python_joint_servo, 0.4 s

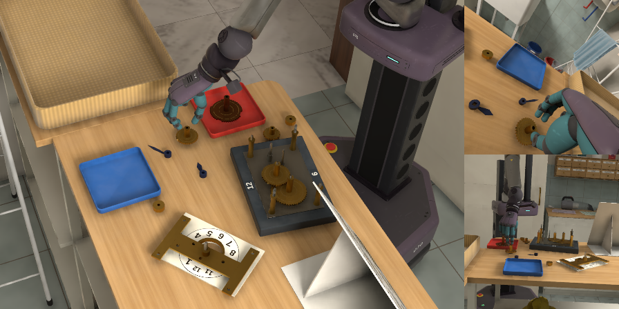R joints 19 44 8 97 -79 14 87, 621 -151 64, 0 0 -100, 87 -49 0, 24, tips 15 27 124, 24 66 125, 6 66 125, -10 40 66, -22 40 59. Torso joints 694. Camera 1488 802 1363, -50 -46 -74, -71 70 4
arm.servo_j([0.338, 0.770, 0.135, 1.686, -1.374, 0.242, 1.524])
arm.gripper.move(0.024)
arm.move_thumb(0.015, 0.027, 0.124)
arm.move_index(0.024, 0.066, 0.125)
arm.move_middle(0.006, 0.066, 0.125)
arm.move_ring(-0.010, 0.040, 0.066)
arm.move_little(-0.022, 0.040, 0.059)
torso.move(0.694)

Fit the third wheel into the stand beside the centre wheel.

arm.servo_j([0.281, 0.803, 0.061, 1.682, -1.464, 0.200, 1.650])
arm.gripper.move(0.025)
